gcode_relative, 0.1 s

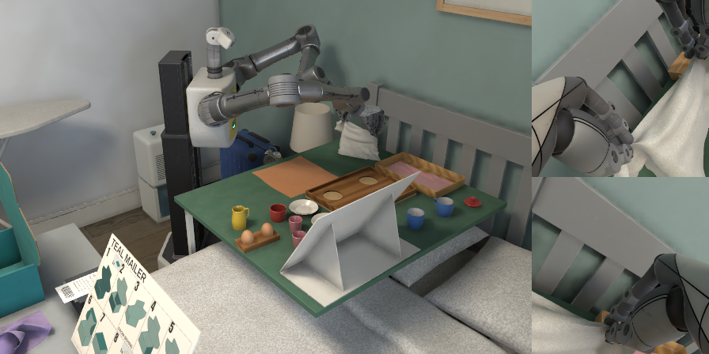R 721 -130 154, 26 15 -95, 83 46 30, 0, tips 17 41 136, 25 53 135, 6 52 136, -11 51 132. L 605 -2 154, 13 4 -99, -96 -26 -13, 0, tips 18 -47 132, 25 -61 135, 7 -62 134, -11 -57 131. Base. Camera 449 -2114 978, -8 88 -47, 100 8 -1

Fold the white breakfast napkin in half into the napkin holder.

T1 G91 G1 X0.4 Y-1.1 Z10.7 A0.8 B-1.1 C-0.2 S0.0
T2 G91 G1 X0.7 Y-0.8 Z10.7 A-0.2 B-0.8 C0.1 S0.0
